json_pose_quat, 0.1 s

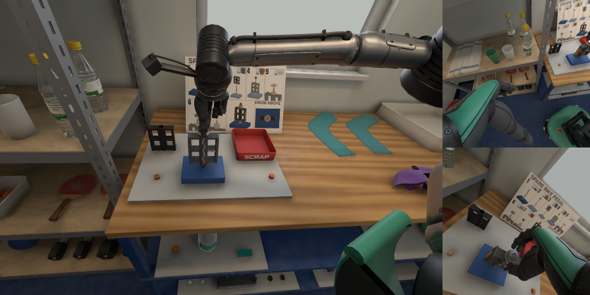R 517 -210 1026, -1 2 -100, 89 -46 -2, 31, tips 15 23 125, 24 69 125, 7 70 125, -10 39 65, -22 39 58. L 401 346 1208, -31 -28 -91, -95 13 29, 96, tips 15 12 123, 21 -106 124, 4 -106 125, -13 -107 122, -28 -104 102. Base. Head -28 32. Camera 143 -42 1289, 67 -40 -63, -47 -88 7
{"right": {"position": [0.517, -0.210, 1.026], "rotation": [0.010, -0.855, -0.519, -0.002], "gripper": 0.031, "thumb": [0.015, 0.023, 0.125], "index": [0.024, 0.069, 0.125], "middle": [0.007, 0.070, 0.125], "ring": [-0.010, 0.039, 0.065], "little": [-0.022, 0.039, 0.058]}, "left": {"position": [0.401, 0.346, 1.208], "rotation": [0.217, 0.660, -0.719, -0.002], "gripper": 0.096, "thumb": [0.015, 0.012, 0.123], "index": [0.021, -0.106, 0.124], "middle": [0.004, -0.106, 0.125], "ring": [-0.013, -0.107, 0.122], "little": [-0.028, -0.104, 0.102]}, "base": [0.000, 0.000, 0.000], "head": [-0.490, 0.551]}

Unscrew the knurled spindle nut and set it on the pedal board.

{"right": {"position": [0.517, -0.210, 1.025], "rotation": [0.005, -0.956, -0.293, 0.003], "thumb": [0.015, 0.024, 0.125], "index": [0.024, 0.070, 0.125], "ring": [-0.010, 0.040, 0.066], "little": [-0.022, 0.039, 0.060]}, "left": {"position": [0.401, 0.346, 1.209]}}
